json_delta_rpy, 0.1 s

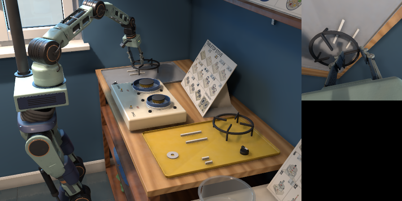R 577 529 910, 24 25 -94, -72 69 0, 60. Base. Camera 49 -1535 1667, 26 86 -44, 96 -29 -1

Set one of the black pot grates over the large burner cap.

{"arm": {"position": {"x": -5.0, "y": -17.8, "z": 11.1}, "grip": 0.37}}
